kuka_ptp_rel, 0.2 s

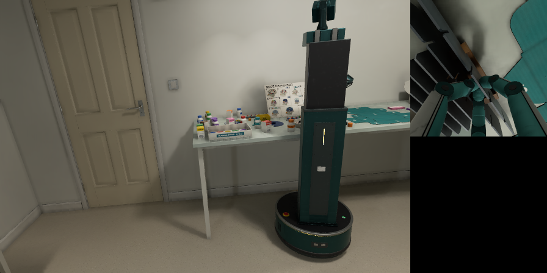R joints 36 54 41 38 -83 107, 588 -289 894, 0 0 -100, -80 -59 0, 0, tips 0 -6 151, 9 5 152, -6 3 151. Torso joints 677. Base. Camera -1630 377 1396, 92 22 -31, 20 -98 -9

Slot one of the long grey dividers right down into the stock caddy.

PTP_REL {A1 -0.05, A2 -0.33, A3 4.91, A4 -0.26, A5 -3.56, A6 2.88}
GRIP(33.7)
